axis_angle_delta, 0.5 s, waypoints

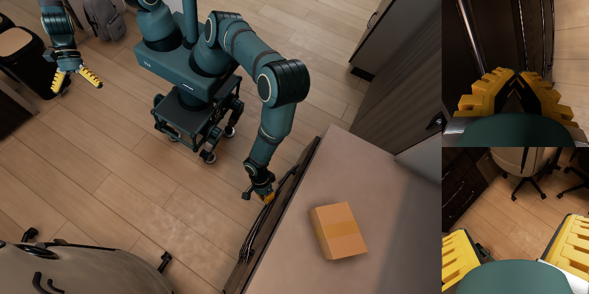R 472 -118 359, 52 52 -67, 70 -71 0, 87. L 356 586 78, 18 50 -85, -29 -80 -53, 0. Camera 639 516 974, -37 -20 -90, -54 84 4

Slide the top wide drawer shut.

right position: 0.0 0.0 0.0; gripper: 8.7
left position: 0.0 2.1 0.0; rotation: 0.42 -0.66 0.62 0.2
